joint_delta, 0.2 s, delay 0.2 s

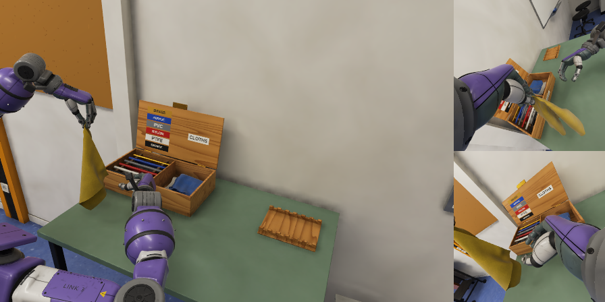R joints 97 80 -57 121 100 -26 68, 522 -163 207, 11 93 -36, 99 -12 -3, 26, tips 15 26 124, 21 67 125, 4 67 125, -12 68 122. L joints 140 23 -55 80 89 -90 13, 545 7 367, 9 -8 -99, -65 75 -12, 0, tips 14 -42 126, 21 -52 126, 3 -49 126, -13 -48 122. Torso joints 331. Base. Camera -154 -777 787, 83 33 -46, 40 -91 6

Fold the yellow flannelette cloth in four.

R492484490475608515386499t500500500i500500500m500500500r500500500 L485481532445559486364500t503483495i499511495m501505497r500499500 B500500500
